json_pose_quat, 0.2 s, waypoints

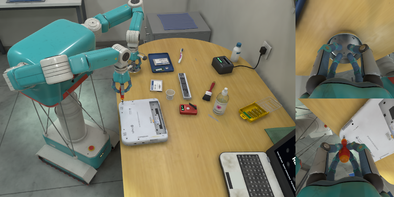R 442 -22 878, 0 -1 -100, 58 -81 1, 17, tips 0 -16 121, 14 0 122, 0 14 122, -16 0 122. L 332 293 775, 0 0 -100, 58 -82 0, 22, tips 0 18 123, 18 0 123, 0 -18 123, -18 0 123. Base. Camera 921 -764 1674, -30 65 -69, 90 44 3
{"right": {"position": [0.442, -0.022, 0.878], "rotation": [0.007, 0.952, 0.307, -0.001], "gripper": 0.017, "thumb": [0.000, -0.016, 0.121], "index": [0.014, 0.000, 0.122], "middle": [0.000, 0.014, 0.122], "ring": [-0.016, 0.000, 0.122]}, "left": {"position": [0.332, 0.293, 0.775], "rotation": [0.001, -0.953, -0.302, 0.001], "gripper": 0.022, "thumb": [0.000, 0.018, 0.123], "index": [0.018, 0.000, 0.123], "middle": [0.000, -0.018, 0.123], "ring": [-0.018, 0.000, 0.123]}, "base": [0.000, 0.000, 0.000]}

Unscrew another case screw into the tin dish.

{"right": {"position": [0.442, -0.022, 0.874], "rotation": [0.009, 0.975, 0.223, -0.004], "gripper": 0.002, "thumb": [0.000, 0.014, 0.098], "index": [-0.025, 0.007, 0.086], "middle": [0.004, -0.026, 0.084], "ring": [0.023, 0.008, 0.087]}, "left": {"position": [0.332, 0.292, 0.775]}}
